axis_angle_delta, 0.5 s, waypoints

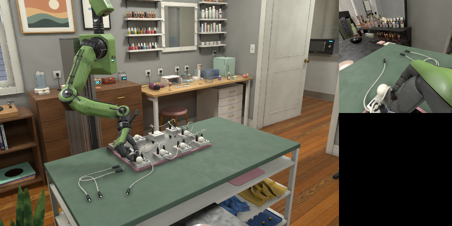R 421 -584 887, 59 -19 -78, -38 -92 -6, 11, tips 16 28 124, 15 66 125, 6 43 72, -10 40 65. Base. Camera 768 -1617 1415, -17 94 -29, 98 17 -2

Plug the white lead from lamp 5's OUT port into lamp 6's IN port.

position: -3.9 0.9 5.5; rotation: -1.00 0.04 0.07 6.9; gripper: 1.2; thumb: 0.0 0.0 0.0; index: 0.0 0.0 0.0; middle: 0.0 0.0 0.2; ring: 0.0 0.0 0.1
base: 0.0 0.0 0.0
